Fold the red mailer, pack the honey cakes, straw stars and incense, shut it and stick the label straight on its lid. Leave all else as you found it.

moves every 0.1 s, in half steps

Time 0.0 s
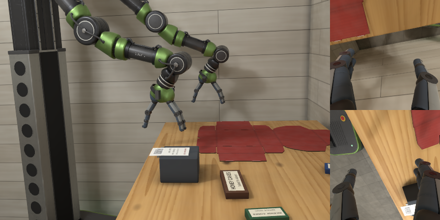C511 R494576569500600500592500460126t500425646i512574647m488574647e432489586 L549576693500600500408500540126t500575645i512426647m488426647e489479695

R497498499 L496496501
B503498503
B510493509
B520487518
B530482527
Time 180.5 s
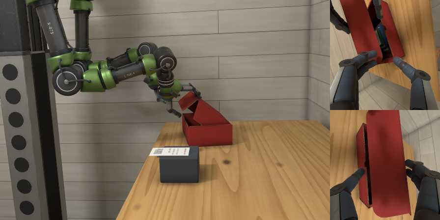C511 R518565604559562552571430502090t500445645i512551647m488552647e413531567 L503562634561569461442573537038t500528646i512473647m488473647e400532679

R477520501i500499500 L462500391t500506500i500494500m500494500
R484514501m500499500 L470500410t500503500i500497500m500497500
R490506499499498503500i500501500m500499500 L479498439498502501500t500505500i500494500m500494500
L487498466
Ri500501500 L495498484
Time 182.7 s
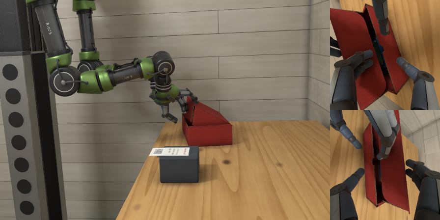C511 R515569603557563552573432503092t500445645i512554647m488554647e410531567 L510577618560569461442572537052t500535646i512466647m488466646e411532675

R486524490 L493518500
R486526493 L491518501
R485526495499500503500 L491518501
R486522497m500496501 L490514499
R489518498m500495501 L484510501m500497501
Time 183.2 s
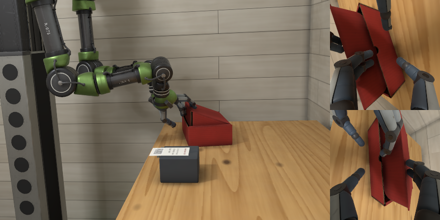C511 R512574601556565552574433503093t500445645i512554647m488557646e408532567 L508581618560569461441572537051t500535646i512466647m488468646e410532676

R492514498501500502500 L473500506m500496501
R493512500m500494501 L457492511
R493516500501500502500m500494501 L448488515
R490522499499500503500m500494500 L445486515m500500499
R488528500 L457488511
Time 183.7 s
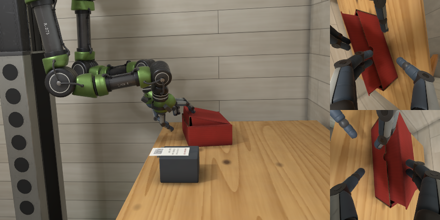C511 R511578601555565552575434503092t500445645i512554647m488555647e407532567 L500580621561569461441572537053t500535646i512466647m488464647e403532680

R488532500499500503500m500494500 L473492506m500501500
R490532499501500504500
R493528500 L496498501
R494522499
R496516501m500497500
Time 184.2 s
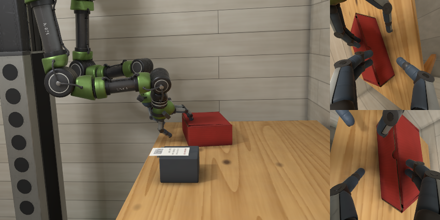C511 R509584601554566552576435503091t500445645i512554647m488553647e407532567 L497579622560569461441572537052t500535646i512466647m488465647e400532682

hold
Rm500497501
Rm500497501
hold
hold
R497488499
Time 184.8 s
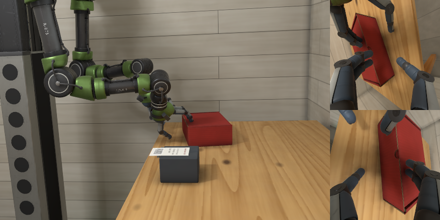C511 R509586601554566552576436503092t500445645i512554647m488554647e406532567 L497579622560569461441572537052t500535646i512466647m488465647e400532682

R495474496t500503500i500498499m500499500
R488454486499500498500t500505501i500498500m500497500
R481442474t500509501i500495500m500496500
R470442448496502493500t500503500i500497500m500498500
R465450420493504490500t500502500i500497500m500498500
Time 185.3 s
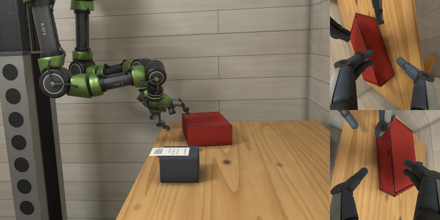C511 R505576595555566551575434504081t500451646i512549647m488549647e403532566 L497579622560569461441572537052t500535646i512466647m488465647e400532682

R457464394490504488500t500507499i500493500m500494500
R452474379487506484500t500504500i500495500m500496500
R449478368487506484500i500496500m500496500
R447480365487506484500t500503500i500498500
R449480364487506484500t500509499i500494499m500494499
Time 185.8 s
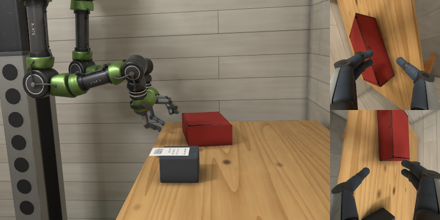C511 R495570568564563543568427507070t500457646i512544647m488544647e390532568 L497579622560569461441572537052t500535646i512466647m488465647e400532682

R447482365487508484500t500505500i500495500m500496500
R447482365488508486500i500495500m500495500
R446480363488508486500t500503500
R449482364487508484500t500509499i500494500m500494500
R449482364486508483500t500505500
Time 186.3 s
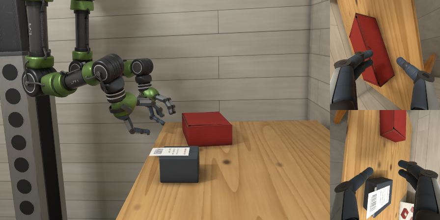C511 R485566541572559536560421510056t500465645i512537646m488538647e386532573 L497579622560569461441572537052t500535646i512466647m488465647e400532682

R449484368483506482500i500495500m500495500
R453484378485506484500t500502500i500498500m500498500
R462488403487506487500t500508498i500495499m500495499
R473490429489506490500t500505500i500495500m500495500
R484494460m500495500
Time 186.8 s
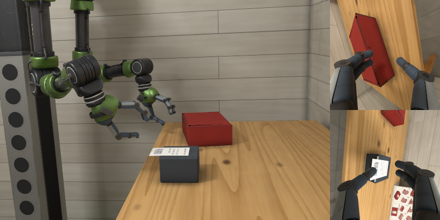C511 R476563515580553526551415516041t500473645i512530646m488531646e391532573 L497579621560569461441572537052t500535646i512466647m488465647e400532682

Ri500496500m500496500
Rt500503500i500498500
Rt500508498i500495499m500495499
Rt500501500i500500501m500499500
Rt500504499i500496499m500496499
Rt500498501i500498500m500498500
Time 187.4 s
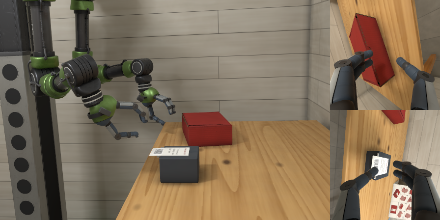C511 R475563514581553525551415516031t500477644i512525646m488525646e391532573 L497579621560569461441572537052t500535646i512466647m488465647e400532682

Rt500503500i500497500m500497500
Rt500498501i500500501m500499501
Rt500503500i500498500m500498500
Rt500498500i500500501m500500501
Rt500498500
Ri500501500m500501500
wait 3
R502510499
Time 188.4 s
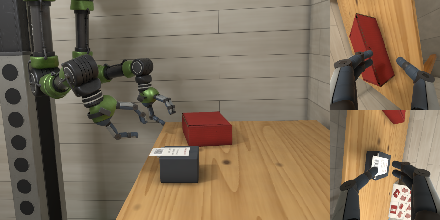C511 R475563514581553525551415516032t500475645i512524647m488524646e391532573 L497579621560569461441572537052t500535646i512466647m488465647e400532682

R504522499
R509544499500498500500
R514560500
R519566500
R523562499
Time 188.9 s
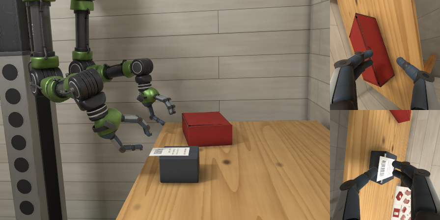C511 R478574514581553526551415516032t500475645i512524647m488524646e392532572 L497579621560569461441572537052t500535646i512466647m488465647e400532682

R527546497
R531530496t500502500i500497500m500497500
R533514495m500498500
R532504498i500497500m500497500 Lt500502500i500499500m500499500
R525500498t500499500i500499500m500500501
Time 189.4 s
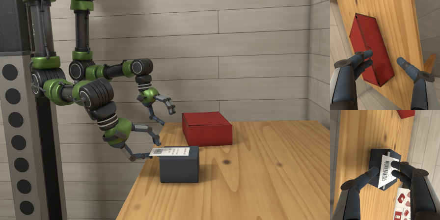C511 R485579513580553526551415516027t500477645i512521647m488522646e394532568 L497579621560569461441572537053t500536646i512465647m488465647e400532682

R516500499t500503499i500497499m500497499 Lt500504500i500497500m500497500
Rt500502500i500497500m500497500 Li500497500
R499500498t500508501i500496500m500495500 Lt500503500i500496500m500497500
Rt500503501i500496500 Lt500504500i500496500m500496500
R494500499t500504500i500496500m500495500 Li500496500m500496500
